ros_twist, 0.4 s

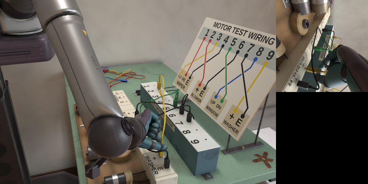R 374 -463 99, 77 2 -63, 3 100 6, 6, tips 15 32 125, 15 62 126, 7 43 74, -10 40 66, -21 39 60. Base. Camera 148 -930 489, 30 85 -43, 94 -33 0

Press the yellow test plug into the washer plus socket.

twist: {linear: {x: 0.000, y: 0.000, z: 0.000}, angular: {x: 0.00, y: 0.00, z: 0.00}}
gripper: {position: 0.000}
thumb: {thumb_x: 0.000, thumb_y: 0.019, thumb_z: 0.000}
index: {index_x: 0.004, index_y: -0.018, index_z: 0.001}
middle: {middle_x: 0.000, middle_y: 0.000, middle_z: 0.000}
ring: {ring_x: 0.000, ring_y: 0.000, ring_z: 0.000}
little: {little_x: 0.000, little_y: 0.000, little_z: 0.000}
cmd_vel: {linear: {x: 0.000, y: 0.000}, angular: {z: 0.000}}
